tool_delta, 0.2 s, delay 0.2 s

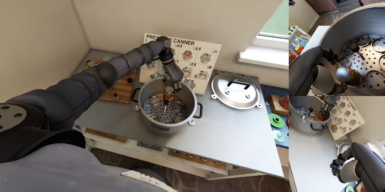R 486 441 142, -1 100 -1, -42 0 91, 0, tips 14 41 123, 23 49 125, 6 50 125, -10 42 60, -21 40 54. L 136 588 445, -1 100 0, -65 0 76, 58, tips 15 -10 125, 24 -83 126, 6 -83 126, -10 -40 66, -21 -39 60. Base. Head 25 57. Camera 724, 0 84 55, 100 0 0

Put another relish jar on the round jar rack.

R500500500500500500501t501502499i499498500m500498499r500500500l500500500 L552558452501500462501t500500500i500500500m500500500r500500500l500500500 B500500500
